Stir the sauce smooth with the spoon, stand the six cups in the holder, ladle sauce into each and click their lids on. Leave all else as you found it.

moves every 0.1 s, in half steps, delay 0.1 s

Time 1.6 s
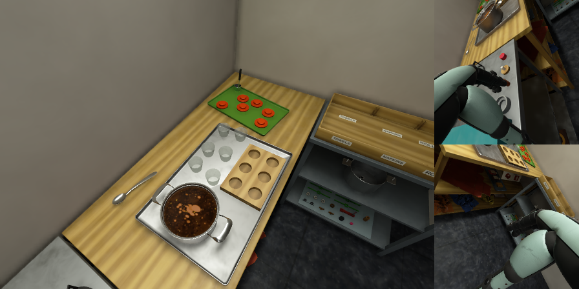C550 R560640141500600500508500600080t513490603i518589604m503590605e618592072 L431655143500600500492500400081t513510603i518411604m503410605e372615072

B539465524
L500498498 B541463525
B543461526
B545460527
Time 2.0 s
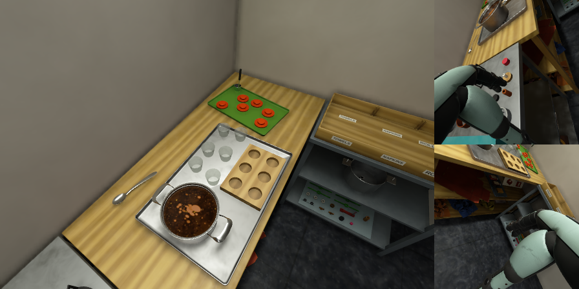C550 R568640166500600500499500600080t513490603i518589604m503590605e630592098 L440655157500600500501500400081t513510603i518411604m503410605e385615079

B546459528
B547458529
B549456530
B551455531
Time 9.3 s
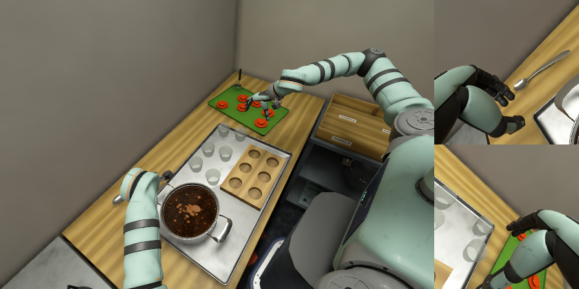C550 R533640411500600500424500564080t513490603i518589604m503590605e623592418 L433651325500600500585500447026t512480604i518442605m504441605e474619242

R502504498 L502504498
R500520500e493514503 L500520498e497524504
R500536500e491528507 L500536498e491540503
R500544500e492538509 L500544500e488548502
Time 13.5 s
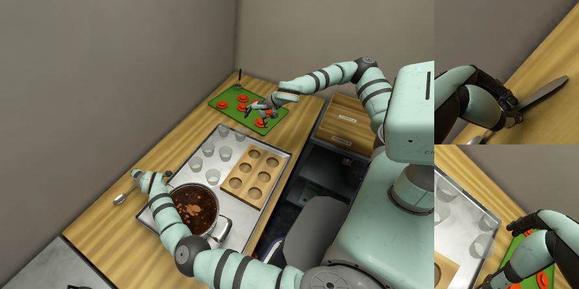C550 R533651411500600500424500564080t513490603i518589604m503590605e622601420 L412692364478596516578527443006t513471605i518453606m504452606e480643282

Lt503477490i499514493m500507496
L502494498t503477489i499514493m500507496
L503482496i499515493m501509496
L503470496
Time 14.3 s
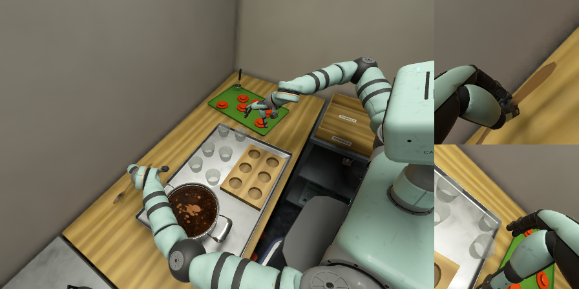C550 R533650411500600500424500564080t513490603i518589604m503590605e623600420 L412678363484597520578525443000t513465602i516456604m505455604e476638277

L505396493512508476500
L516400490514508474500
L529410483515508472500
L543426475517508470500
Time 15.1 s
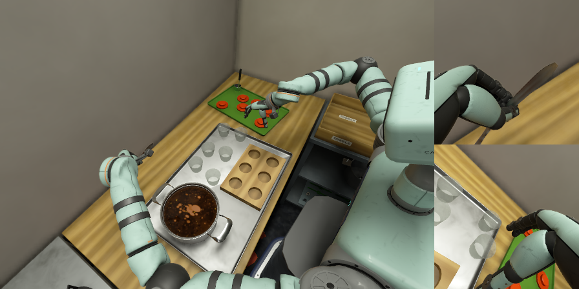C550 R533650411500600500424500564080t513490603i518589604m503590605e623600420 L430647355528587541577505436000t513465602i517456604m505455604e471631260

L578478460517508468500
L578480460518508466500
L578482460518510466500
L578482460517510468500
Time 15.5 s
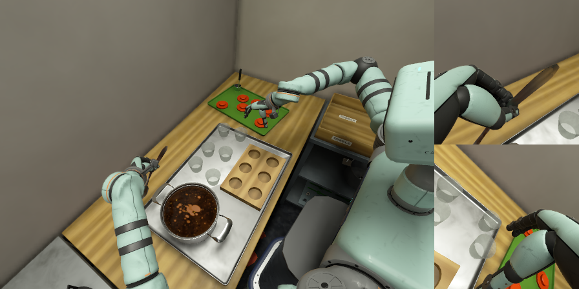C550 R533650411500600500424500564080t513490603i518589604m503590605e623600420 L447642347550571549573496432000t513465602i517456604m505455604e472635245

L580482461515510468500m499508495
L579482463516510466500
L575482464515508468500
L569484465515508472500
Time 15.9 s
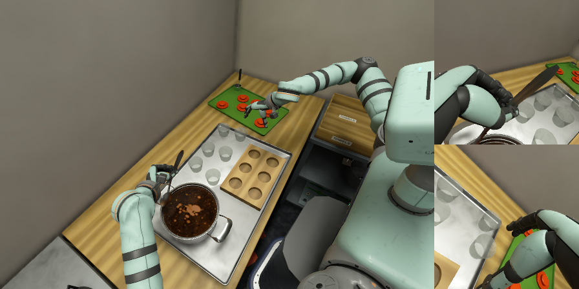C550 R533650411500600500424500564080t513490603i518589604m503590605e622601420 L465638339568551553567488426000t512465602i517456604m503455604e476639233

L553490474512506478500
L533494485507504485500
L515496492
hold
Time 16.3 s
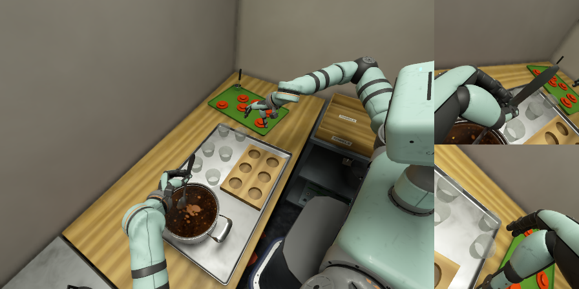C550 R533650411500600500424500564080t513490603i518589604m503590605e622601420 L473636335574540553563485423000t512465602i517456604m502455604e479641228

hold
hold
L508524487502502500500
L517554472
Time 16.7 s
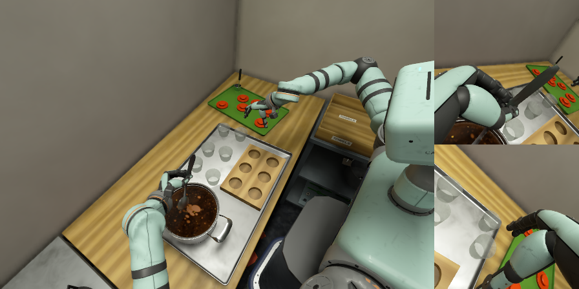C550 R533651411500600500423500564080t513490603i518589604m503590605e622601420 L473638334575540553562486423000t512465602i517456604m502455604e480643227

L520570465t501481491
R502496498 L520574463500500498500
L518572466
L509562473
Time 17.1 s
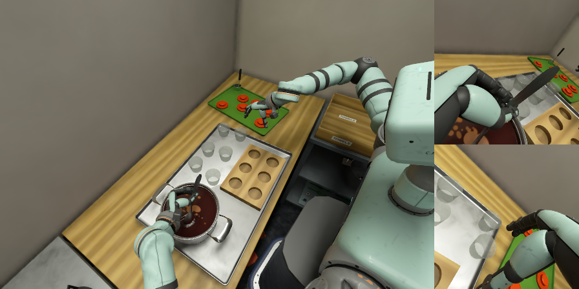C550 R533650410500600500424500564080t513490603i518589604m503590605e622601420 L477655326575539553562486423000t512465602i517456604m502455604e489652219

L466534494
L428508520
L430498555
L460496584
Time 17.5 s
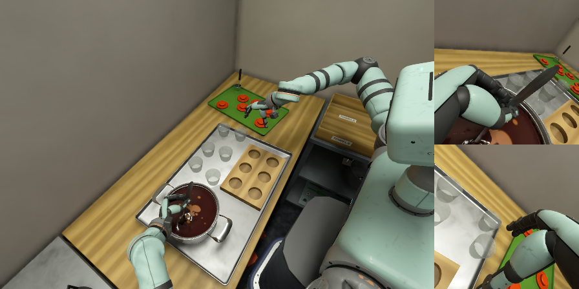C550 R533650411500600500424500564080t513490603i518589604m503590605e622601420 L465660333576539553561485422000t512465603i517456604m502455604e485654228

L507494592
L549494583
L581492548
L598494508t501482492e515518482
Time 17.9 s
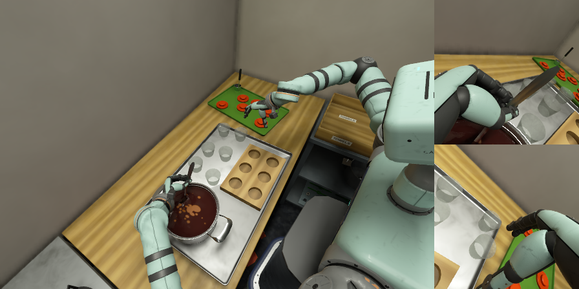C550 R533651411500600500423500564080t513490603i518589604m503590605e622600420 L474659347575539553562485423000t512465602i517456604m502455604e483655239

L587496462
L563496425
L519496408
L477498407
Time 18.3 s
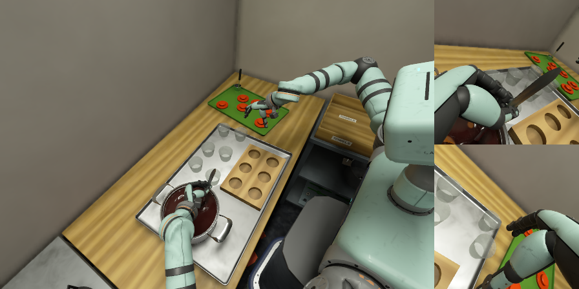C550 R533650410500600500424500564080t513490603i518589604m503590605e622601420 L485659332575539553562486423000t512465603i517456604m502455604e488655223

L438498433
L412498467
L409496513
L424496554
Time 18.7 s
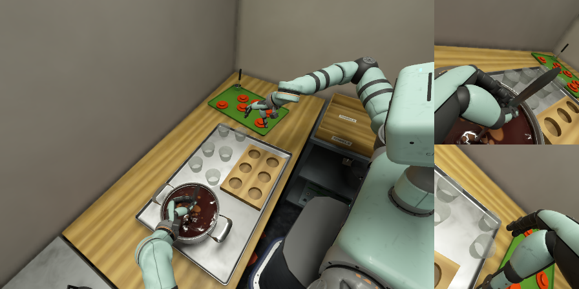C550 R533650410500600500424500564080t513490603i518589604m503590605e622601420 L469659327575539553562485423000t512465603i517456604m502455604e487652222

L464496583e468510592
L504494596
L550494579
L582494552
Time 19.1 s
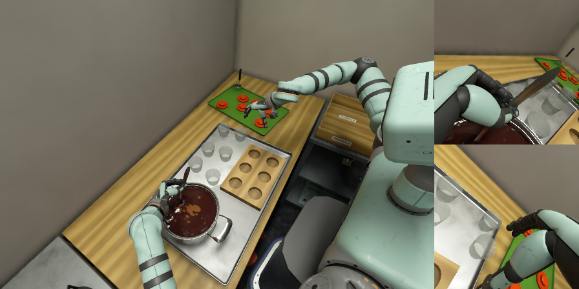C550 R533651411500600500423500564080t513490603i518589604m503590605e622601420 L471659347576539552561485423000t512465603i517456604m502455604e482654238

L594494506
L589496462
L559498427
L522498406
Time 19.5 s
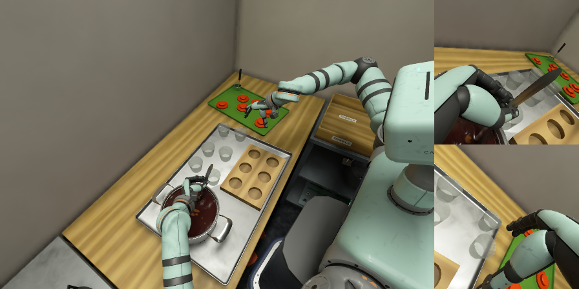C550 R533650411500600500424500564080t513490603i518589604m503590605e623601420 L486659339575539553562486423000t512465603i517457604m502455604e486655227

L477498409e528488432
L437498429
L414498469
L407496513t500481491m502508495
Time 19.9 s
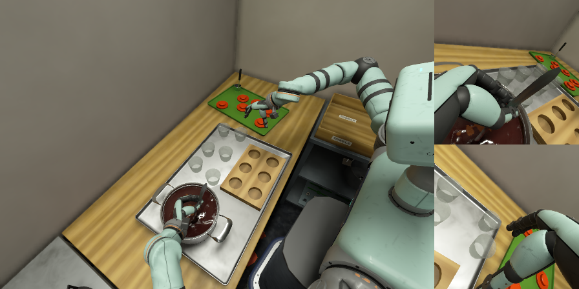C550 R533650410500600500424500564080t513490603i518589604m503590605e622601420 L472659326575539553562485423000t512465603i517457604m502455604e489652219

L426496555
L460496584
L505494592
L547494583
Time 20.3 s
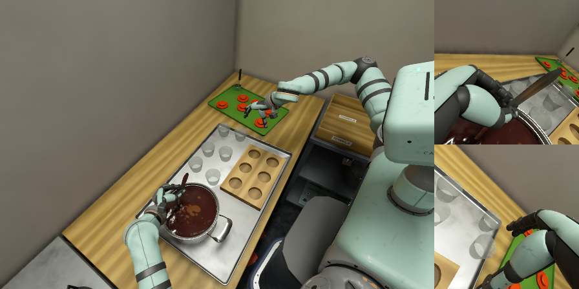C550 R533651411500600500423500564080t513490603i518589604m503590605e622601420 L467659344576539552561485422000t511465603i517457604m505455604e482653236

L581494548
L596494508
L588496460e523512447
L563498425t502482491i499514493m499510494
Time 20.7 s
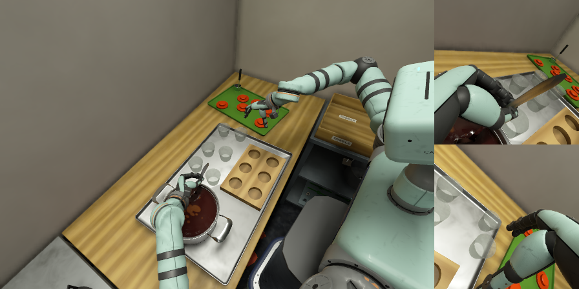C550 R533651411500600500423500564080t513490603i518589604m503590605e623601420 L484659344575539553562486423000t511465603i517457604m505454604e484654232

L519498408
L475498407i499513493
L436498433i498510495m501509495
L412498467
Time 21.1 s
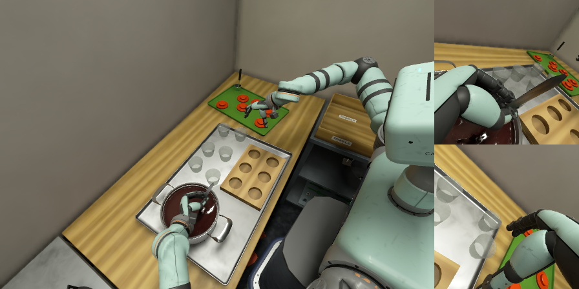C550 R533650410500600500424500564080t513490603i518589604m503590605e622601420 L480659326575539553562486423000t510466603i518458604m502455603e489651217

L408496515
L424496554
L462496583t504481492
L505496594
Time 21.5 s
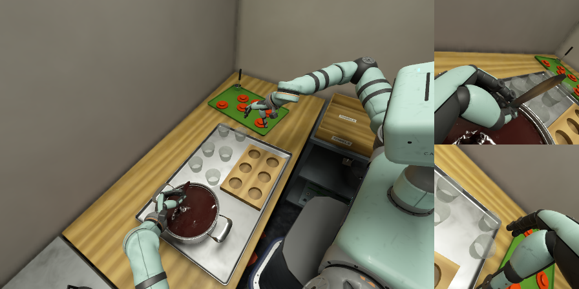C550 R533651411500600500424500564080t513490603i518589604m503590605e622601420 L464660336576539552561485422000t510466603i521459604m503455604e482651232

L550494579
L583494550e504516523
L594494506
L587496462
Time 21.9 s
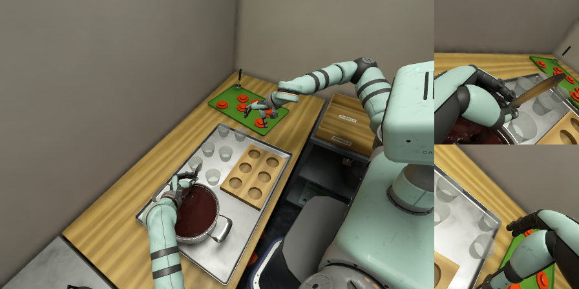C550 R533651411500600500423500564080t513490603i518589604m503590605e622601420 L479659347575539553562485423000t511466603i521459604m503455604e483654236

L559496427
L522498406t505480491m501510495
L475498409
L437498429
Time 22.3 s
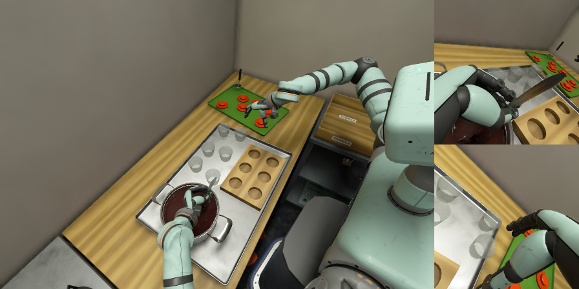C550 R533650410500600500424500564080t513490603i518589604m503590605e622601420 L484659329575539553562486423000t511466603i521459604m502455604e488651218

L414498471i496511494m502509494
L410498505
L441496512
L481496505t506480490i501513493
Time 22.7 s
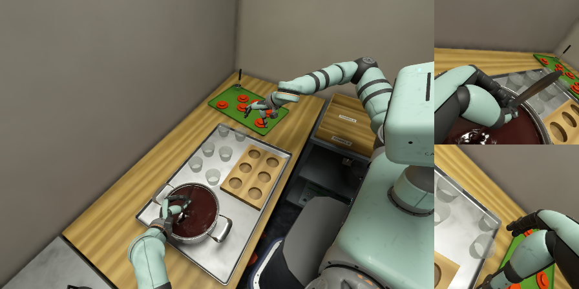C550 R533651411500600500424500564080t513490603i518589604m503590605e622601420 L467659327576539553562485423000t510466603i514458604m505456603e485650222

hold
hold
hold
hold
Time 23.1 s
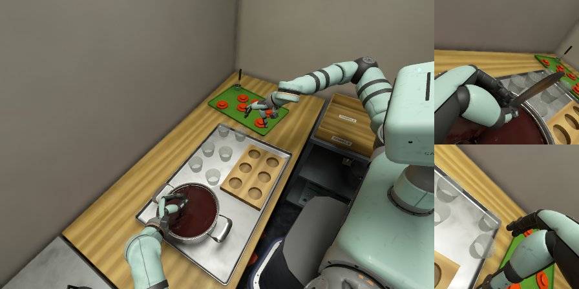C550 R533650410500600500424500564080t513490603i518589604m503590605e622601420 L467659327575539553562486423000t512465603i518458604m506456603e485650222

hold
hold
hold
hold
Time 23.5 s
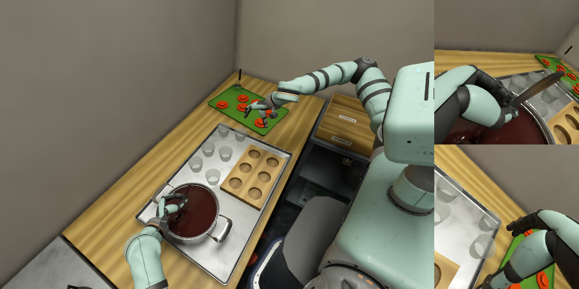C550 R533650411500600500424500564080t513490603i518589604m503590605e622601420 L467659327575539553562485423000t512465603i518458604m506456603e485650222

hold
hold
Lt506480491i498512494m498510495
hold
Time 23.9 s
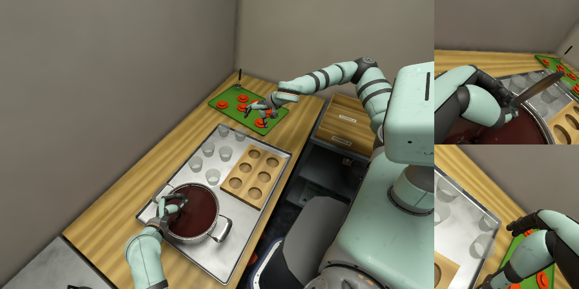C550 R533650411500600500424500564080t513490603i518589604m503590605e622601420 L467659327575539553562485423000t512465603i518458604m504456603e485650222

hold
Lt507480490m503506497
hold
hold
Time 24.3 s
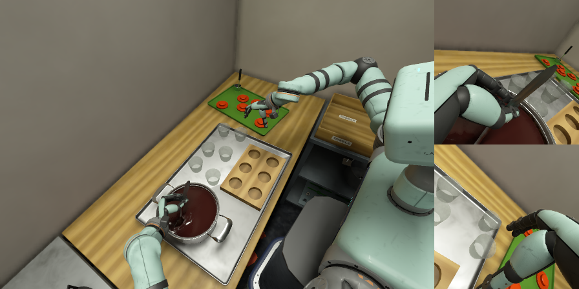C550 R533650411500600500424500564080t513490603i518589604m503590605e622601420 L467659327575539553562485423000t513466603i518457604m503457603e485650222

hold
Lt505480490m500507495
hold
hold
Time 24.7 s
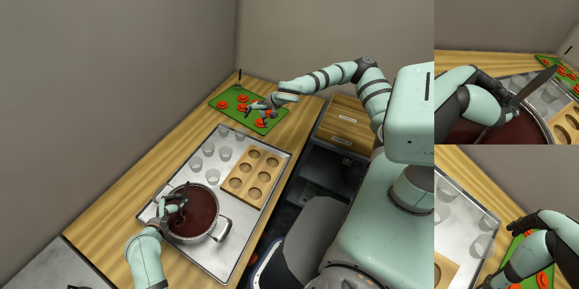C550 R533650411500600500424500564080t513490603i518589604m503590605e622601420 L467659327575539553562485423000t513465603i518457604m504457603e485650222

hold
hold
hold
hold
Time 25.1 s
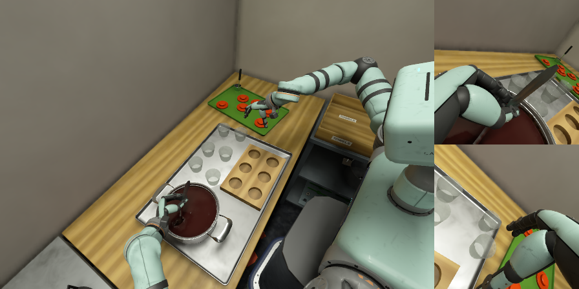C550 R533650411500600500424500564080t513490603i518589604m503590605e622601420 L467659327575539553562485423000t513465603i518457604m503457602e485650222

hold
hold
hold
Lt504480490m500506497
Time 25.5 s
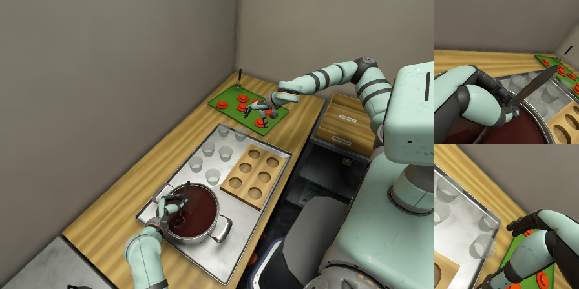C550 R533650411500600500424500564080t513490603i518589604m503590605e622601420 L467659327575539553562485423000t513465603i518457604m503457602e485650222

hold
hold
hold
L485496540500500502500
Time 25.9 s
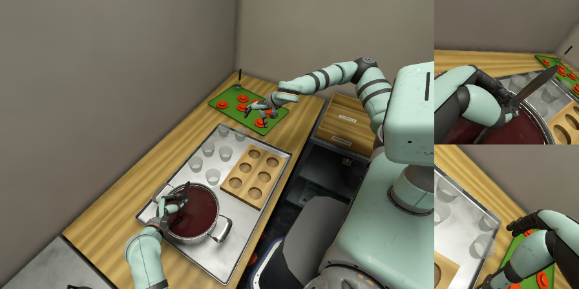C550 R533650411500600500424500564080t513490603i518589604m503590605e622601420 L467659327575539553562485423000t512465603i518457604m502457603e485650222

L475496579500498502500
L505496592
L547496583
L581494548e505516521
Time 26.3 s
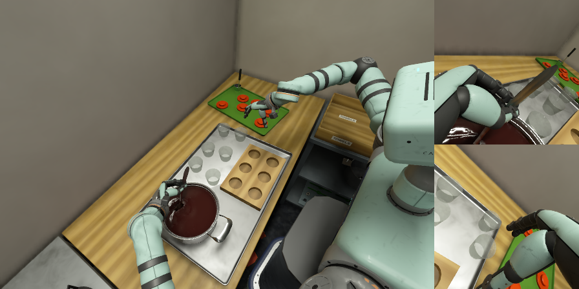C550 R533651411500600500424501564080t513490603i518589604m503590605e622601420 L471660346575540553562485423000t512465603i518457604m502457603e481651237

L598494508
L587496462
L564494432
L531484448
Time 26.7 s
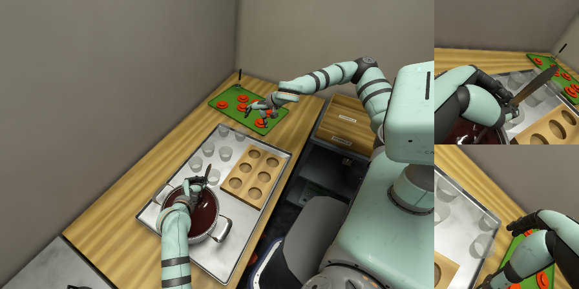C550 R534650411500600500424500564080t513490603i518589604m503590605e623601420 L486659339574540554563486424000t512465603i518457604m502457603e485652226

L503470480500502500500
L484446497
L474420498
L468406497
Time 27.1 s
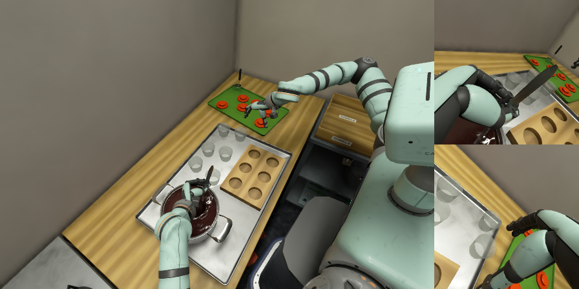C550 R533651411500600500424500564080t513490603i518589604m503590605e622601420 L483645337574540553563486423000t512465603i518457604m502457603e481645225

L460406499499500504500
L439438512494496513500
L418478529488492524500
L407502537487492530500
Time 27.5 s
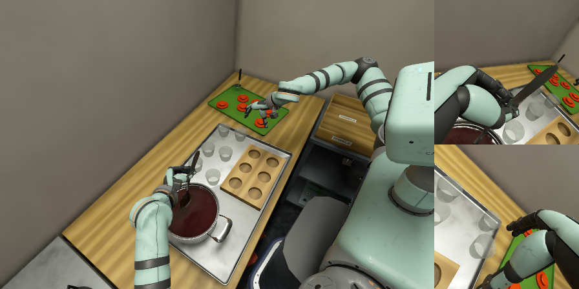C550 R533650410500600500424500564080t513490603i518589604m503590605e622601420 L470635340569550553566489425000t512465603i518457604m502457603e475634231

L404512539487492530500
L406516539485490532500t504480491i499514493
L408518539485488532500
L410518540486490532500
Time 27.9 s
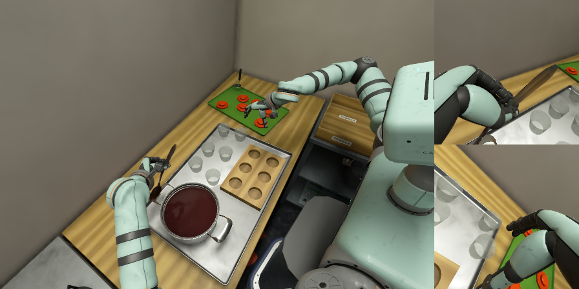C550 R533650411500600500424500564080t513490603i518589604m503590605e622601420 L448640349552569550572496431000t512465603i517457604m502457603e471631245

L408518539486490534500
L408520539484490534500
L408522541484490534500
L412530540484488534500
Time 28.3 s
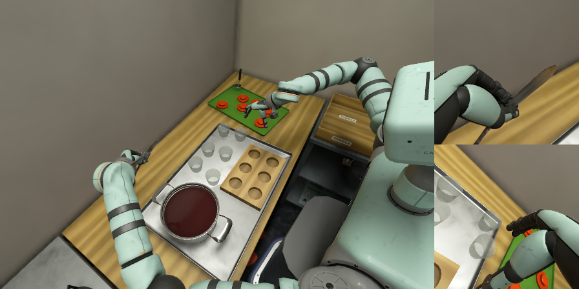C550 R533650411500600500424500564080t513490603i518589604m503590605e622601420 L427645358531584545576507435000t512465603i516457604m502457603e470627262

L419540537484488534500
L430558531484490536500
L445576525484490536500
L469594517486490534500
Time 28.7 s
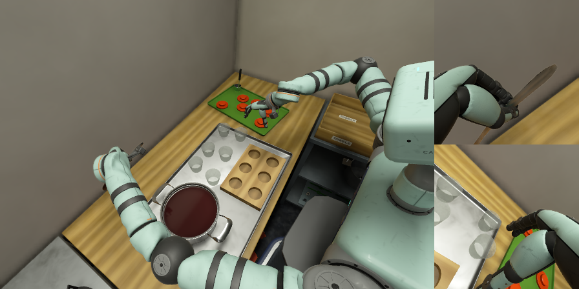C550 R533651411500600500424500564080t513490603i518589604m503590605e623601420 L410658365506593536577518439000t512465603i516457604m502457603e473626279

L488602508487492530500
L500604502488492524500t504480490
L504598499490494521500
L506578499493496517500
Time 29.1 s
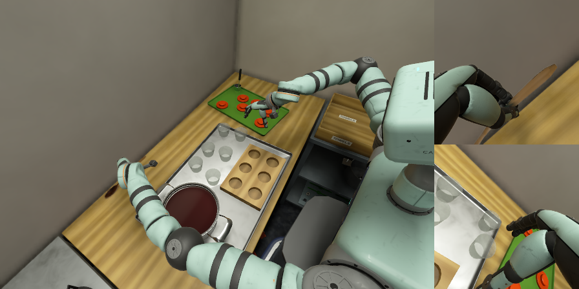C550 R533650411500600500424500564080t513490603i518589604m503590605e623601420 L407680366487595527576527441000t512465603i516457604m502457603e478635284

L506556499496498512500
L507538497
L505526497500498502500t502485493i500511494m501505497
L507512495t501495498i500504498m501502499
